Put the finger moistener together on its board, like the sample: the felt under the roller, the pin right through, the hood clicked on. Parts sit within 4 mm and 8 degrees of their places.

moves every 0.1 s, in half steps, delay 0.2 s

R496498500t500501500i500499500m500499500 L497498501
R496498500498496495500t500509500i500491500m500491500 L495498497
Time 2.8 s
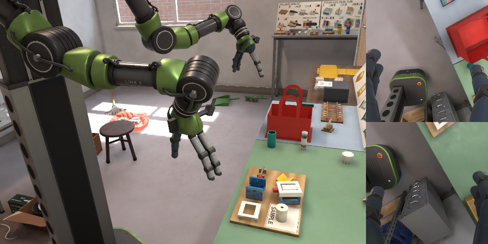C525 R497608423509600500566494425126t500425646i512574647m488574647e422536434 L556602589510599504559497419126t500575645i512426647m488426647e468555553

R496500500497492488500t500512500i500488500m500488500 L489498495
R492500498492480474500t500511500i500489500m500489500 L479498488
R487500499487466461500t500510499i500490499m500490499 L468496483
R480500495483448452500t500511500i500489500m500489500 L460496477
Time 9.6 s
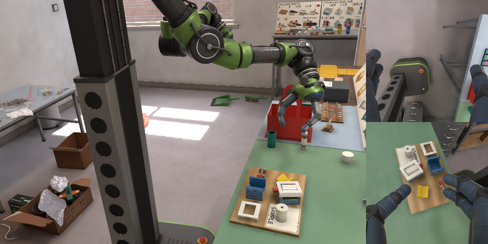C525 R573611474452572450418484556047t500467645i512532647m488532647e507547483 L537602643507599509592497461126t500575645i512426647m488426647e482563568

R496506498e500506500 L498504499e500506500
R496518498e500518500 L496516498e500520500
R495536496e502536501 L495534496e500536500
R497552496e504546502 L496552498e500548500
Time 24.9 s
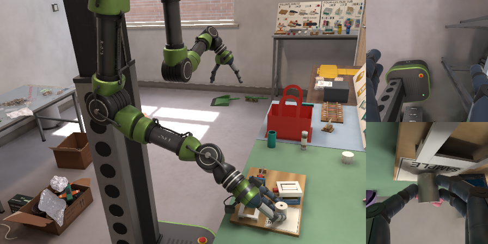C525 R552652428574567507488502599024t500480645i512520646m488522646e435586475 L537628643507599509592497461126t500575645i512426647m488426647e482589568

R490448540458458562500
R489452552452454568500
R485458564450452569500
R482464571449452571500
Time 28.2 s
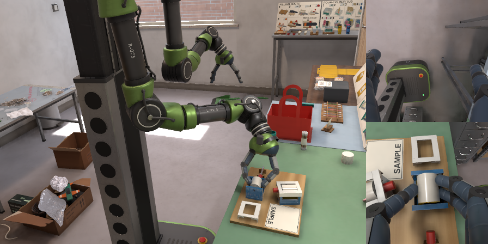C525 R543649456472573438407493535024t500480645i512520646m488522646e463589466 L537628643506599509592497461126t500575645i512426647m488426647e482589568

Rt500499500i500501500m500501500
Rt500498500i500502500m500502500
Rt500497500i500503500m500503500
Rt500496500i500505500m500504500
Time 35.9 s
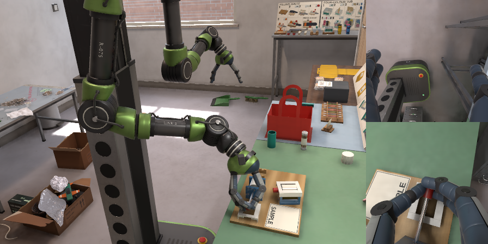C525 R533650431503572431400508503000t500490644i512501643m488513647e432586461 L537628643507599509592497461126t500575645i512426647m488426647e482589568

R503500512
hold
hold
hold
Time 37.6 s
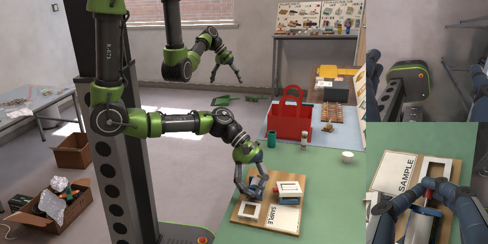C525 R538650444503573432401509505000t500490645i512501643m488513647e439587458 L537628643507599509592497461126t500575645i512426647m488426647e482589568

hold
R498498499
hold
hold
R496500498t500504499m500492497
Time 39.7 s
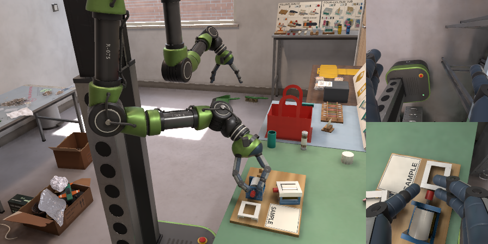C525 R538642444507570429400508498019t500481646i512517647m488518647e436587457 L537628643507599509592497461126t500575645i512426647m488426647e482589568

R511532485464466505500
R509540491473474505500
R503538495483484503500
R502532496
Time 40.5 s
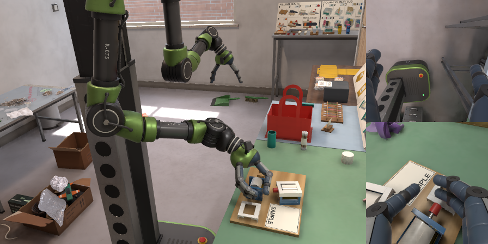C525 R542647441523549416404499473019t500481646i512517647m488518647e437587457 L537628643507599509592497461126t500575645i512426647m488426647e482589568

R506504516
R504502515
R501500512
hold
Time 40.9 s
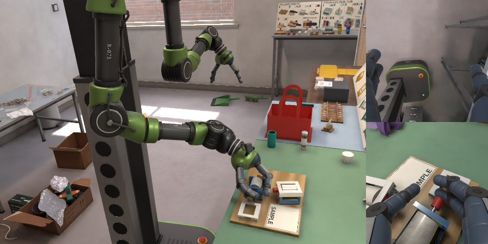C525 R543649443524549416404500473019t500481646i512517647m488518647e439587457 L537628643507599509592497461126t500575645i512426647m488426647e482589568

hold
hold
R496492494t500494500i500506500m500505500
R493486486502500501500t500486500i500514500m500514499
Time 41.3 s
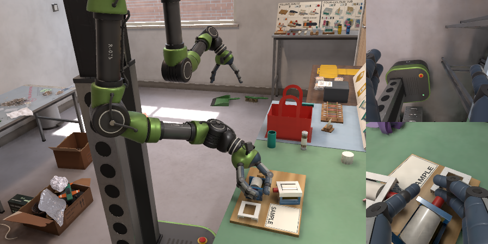C525 R543650445523550416404500473019t500481646i512517647m488518647e440587457 L537628643507599509592497461126t500575645i512426647m488426647e482589568

R489478477506508501500t500479500i500522500m500522499
R486474473514516504500t500483500
R482476476525532507500m500511500
R479486483534546512500
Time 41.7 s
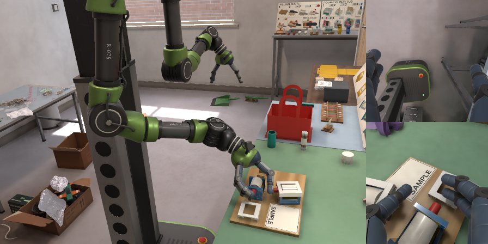C525 R542647442522551417403500475050t500465646i512533647m488533647e438587457 L537628643507599509592497461126t500575645i512426647m488426647e482589568

R479500492542556515500t500498500
R480510500542558515500
R486512502536550513500
R490510502527536508500
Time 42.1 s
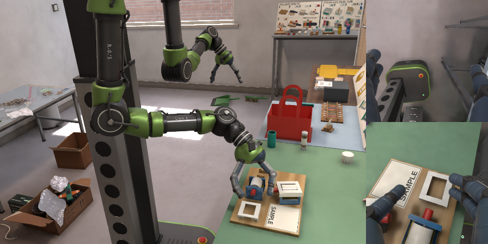C525 R538646440494569428400495503064t500459646i512540647m488540647e442588460 L537628643507599509592497461126t500575645i512426647m488426647e482589568

R493506501515522505500
hold
hold
hold
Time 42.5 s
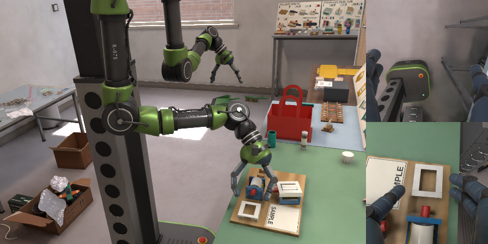C525 R536648440480577439402489519065t500458646i512540647m488540647e447589462 L537628643507599509592497461126t500575645i512426647m488426647e482589568

hold
R498510495
R497520492
R494530489
R493536486
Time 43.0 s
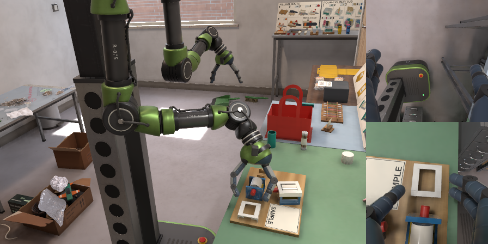C525 R536648440479577439402489519065t500458646i512540647m488540647e447589462 L537628643507599509592497461126t500575645i512426647m488426647e482589568

R494532489
R495522491
R495512496
hold
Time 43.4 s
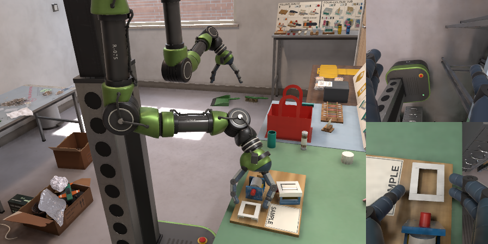C525 R536654438479577439403489519065t500458646i512540647m488540647e447589462 L537628643507599509592497461126t500575645i512426647m488426647e482589568

R496502498
hold
hold
Rt500508500i500492500m500492500
Rt500502500i500499500m500499500
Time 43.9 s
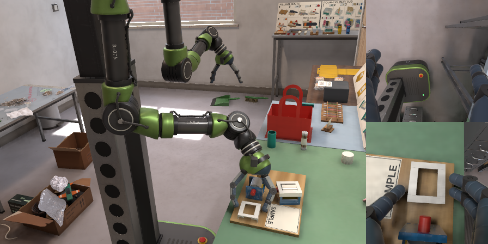C525 R535655438480577439402489519065t500458646i512540647m488540647e447589462 L537628643507599509592497461126t500575645i512426647m488426647e482589568

Rt500506499i500495499m500495499
Rt500511498i500491499m500491499
Rt500503500i500497500m500497500
Ri500496501m500500501
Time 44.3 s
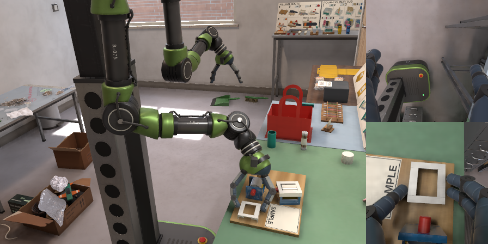C525 R535655438480577439402489519052t500465645i512534646m488535646e447589462 L537628643507599509592497461126t500575645i512426647m488426647e482589568

Rt500502500i500499500m500497500
Rt500509498i500495499m500493499
Rt500514497i500492498m500489498
Rm500488498
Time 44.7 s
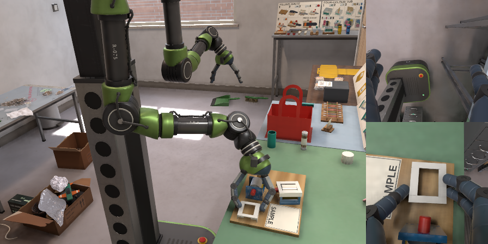C525 R535655438479577439402489519048t500467645i512530646m488535647e447589462 L537628643507599509592497461126t500575645i512426647m488426647e482589568

Rt500512498i500494499m500485498
R500498500i500496499m500483497
Ri500497500
R501500498
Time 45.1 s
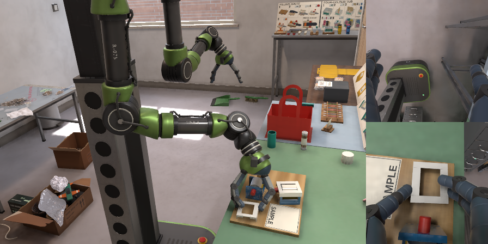C525 R535655438480577439402489519042t500470645i512523645m488536647e447589462 L537628643507599509592497461126t500575645i512426647m488426647e482589568

R501500498
R501500498
hold
hold
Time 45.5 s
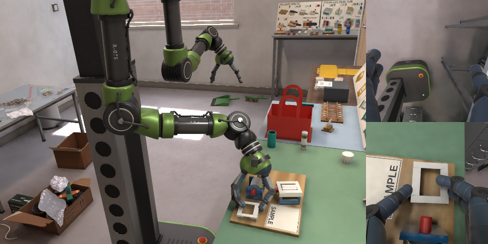C525 R536655438479577439402489519041t500470645i512521645m488536647e447589463 L537628643507599509592497461126t500575645i512426647m488426647e482589568

R500488500
R499472502
R503440512499502497500
R507416528497502496500
R516402554496504494500
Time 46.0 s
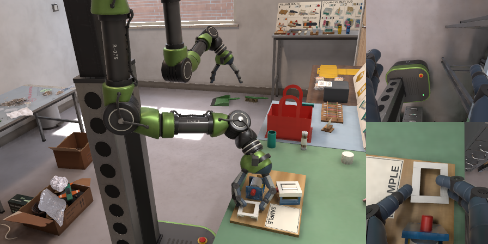C525 R536653438480577439402489519041t500470645i512521645m488536647e447589462 L537628643507599509592497461126t500575645i512426647m488426647e482589568

R524410580497504492500
R531446594498506490500
R531488594496506489500t500509498i500501500m500484497
R523522573497506492500
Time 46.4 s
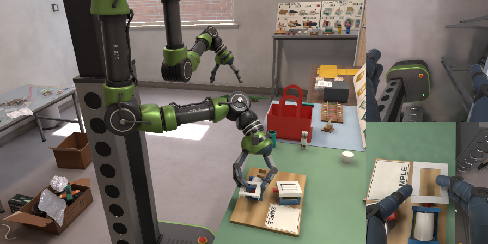C525 R539638447482576438402494521041t500470645i512521645m488536647e450589462 L537628643507599509592497461126t500575645i512426647m488426647e482589568

R515536547
R505528522t500510498i500499500m500483497
R500516509501502498500m500482497
hold
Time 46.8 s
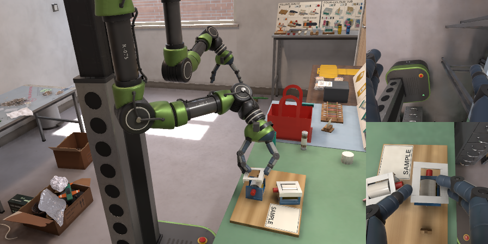C525 R543641459483576437403498524041t500470645i512522645m488536647e457589464 L538628643506599509592498461126t500575645i512426647m488426647e482589568

hold
Rm500484497
Rt500509498i500501500m500486497
R499500497t500508498
R497504496i500502500m500485497
R497508496t500509498i500501500m500483497
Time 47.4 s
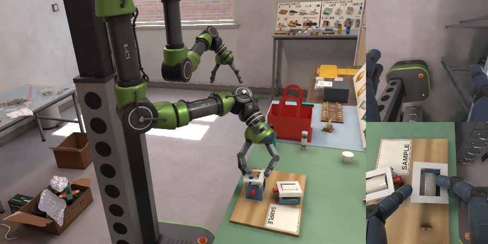C525 R543642460483576438403499525041t500470645i512521645m488536647e457589464 L537628643506599509592497461126t500575645i512426647m488426647e482589568

R496512498t500510498i500499500
R499512497t500511498m500482497
R501510498i500498500
R504508497
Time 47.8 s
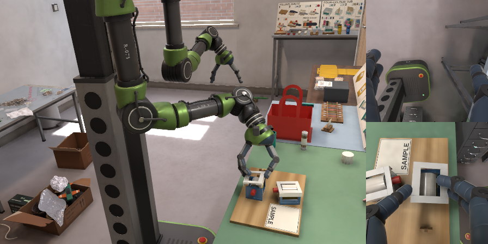C525 R543644459483576438403499525041t500470645i512521645m488536647e457589464 L537628643507599509592497461126t500575645i512426647m488426647e482589568

R505504498501500503500t500510498m500484497
R506502496504500506500t500509498i500501500m500485498
R504502497505500513500t500508498i500502500m500486498
R504504497506500516500t500507499
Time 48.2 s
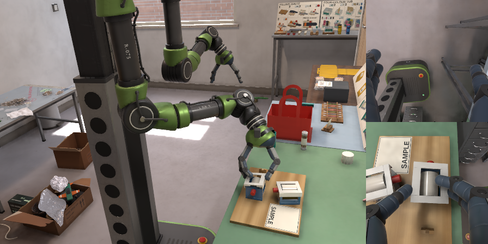C525 R544645459482576438403497525041t500470645i512520645m488536647e459589464 L537628643507599509592497461126t500575645i512426647m488426647e482589568

R504504497506500516500m500485498
R501504498506500511500t500509498m500483497
Rt500510498i500499500m500482497
hold
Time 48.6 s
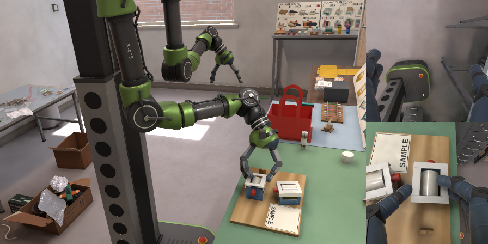C525 R545646459475576440404488525042t500470645i512522645m488537647e462589466 L537628643507599509592497461126t500575645i512426647m488426647e482589568

R498498499
Rt500509498m500485497
hold
Rt500507499i500502501m500487498
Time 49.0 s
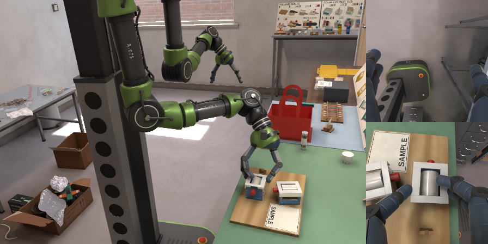C525 R545646459474577441404487524041t500470645i512521645m488536647e462589466 L537628643506599509592497461126t500575645i512426647m488426647e482589568

R498500499
R498502499
R498504499i500501500
R498506499t500507499
R498508499t500506499i500501500m500488498
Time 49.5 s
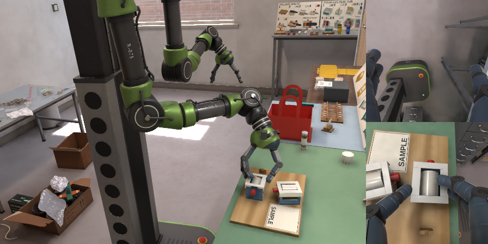C525 R545646459475577441404487524042t500470645i512522646m488536647e462589466 L537628643507599509592497461126t500575645i512426647m488426647e482589568

R498508499m500487498
R498506499
Rt500507499m500486498
hold
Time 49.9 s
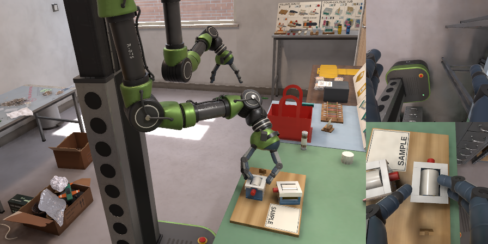C525 R545647459474577441404487524043t500470645i512523646m488536647e462589466 L537628643507599509592497461126t500575645i512426647m488426647e482589568

hold
R496500498499500502500t500504499m500493499
R496500500t500500499m500500501
Rt500498500i500502500m500502500
R494498499t500497500i500503500m500503500
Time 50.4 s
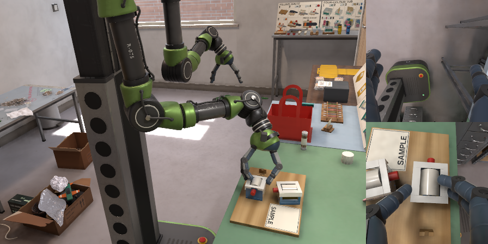C525 R545647459474576441404486524044t500469645i512523646m488537647e462589466 L537628643507599509592497461126t500575645i512426647m488426647e482589568

R494490499t500496500i500505500m500503499
R496482500t500492500i500512500m500507499
R496474500i500512501m500504500
R498472499i500510501m500499500
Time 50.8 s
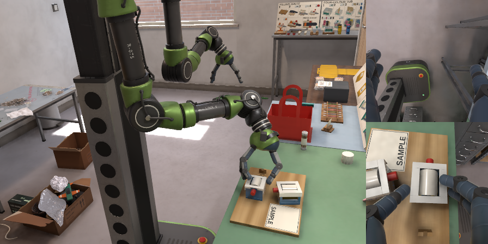C525 R544646459474576441404486525053t500464645i512529646m488541647e462589466 L537628643506599509592497461126t500575645i512426647m488426647e482589568

R498478499m500496500
hold
hold
hold
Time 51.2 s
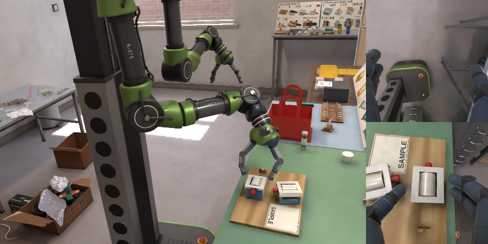C525 R544643459474576441404486524062t500460645i512538647m488540647e462589466 L537628643506599509592497461126t500575645i512426647m488426647e482589568

hold
R497500496t500508500i500492500m500492500
R495500496499496497500t500512500i500488500m500488500
R493500492499494497500t500512500i500488500m500488500
R491500491501492498500t500511500i500489500m500488500
R491500491500490500500t500503499i500497499m500497499
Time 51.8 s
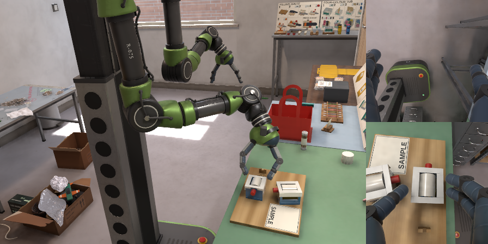C525 R544643459475576440404487524046t500468646i512531647m488532647e460589465 L537628643506599509592497461126t500575645i512426647m488426647e482589568

R494500490500490500500t500502500i500497500m500497500
R491500491500490500500t500503499i500498499m500498499
R491500491501492498500t500508498i500494499m500494499
R494504493501494498500t500501500i500499500m500499500
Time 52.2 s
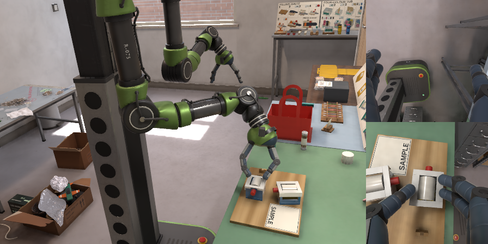C525 R543643457478576439403487518033t500474645i512524646m488525646e457589464 L537628643507599509592497461126t500575645i512426647m488426647e482589568

R495506496t500504499i500496499m500496499
R497512496t500498502i500501501m500500501
R498514499500498500500t500502500i500498500m500498500
R498512499501498503500t500498501i500502501m500502501
